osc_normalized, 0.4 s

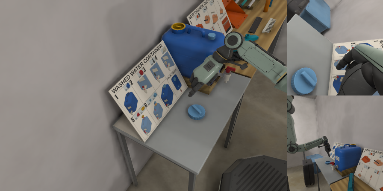R 477 147 148, 28 0 -96, 6 100 1, 68, tips 19 -3 149, 20 116 150, 8 52 90, -13 48 80. Camera -21 787 935, 59 -38 -71, -62 -77 -10

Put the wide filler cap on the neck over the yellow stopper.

[-0.080, 0.116, -0.329, 0.010, -0.175, 0.597, -0.18, 0.000, 0.000, 0.000, 0.000, 0.000, 0.000, 0.000, 0.000, 0.000, 0.000, 0.000, 0.000]
